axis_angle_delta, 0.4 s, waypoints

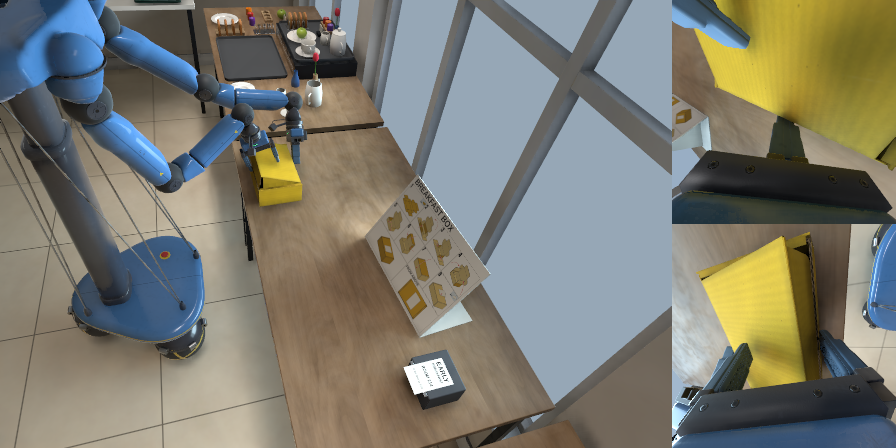R 538 -4 894, 29 1 -96, -96 -2 -29, 94. L 671 34 854, -4 -58 -82, -3 82 -58, 0. Base. Camera 353 -1295 1971, 25 64 -73, 96 -27 9

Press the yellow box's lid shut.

right position: -0.6 -0.1 -0.7; rotation: -0.02 1.00 0.00 8.8
left position: 0.0 0.1 0.0; rotation: 0.75 -0.50 -0.44 0.3; gripper: 0.0
base: 0.0 0.0 0.0
